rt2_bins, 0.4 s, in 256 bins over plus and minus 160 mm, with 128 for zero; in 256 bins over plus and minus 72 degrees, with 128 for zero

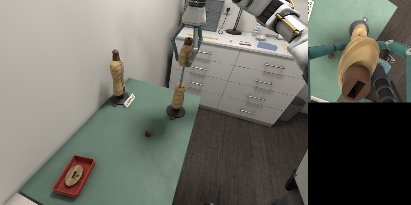R 412 -403 298, 0 0 -100, -99 10 0, 58, tips 0 -35 199, 30 17 199, -31 18 199. Base. Camera 376 253 604, 18 -74 -65, -96 -28 5

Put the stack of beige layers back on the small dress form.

0 128 128 112 128 128 128 192 128 128 128 128 128 128 127 127 128 128 128 128
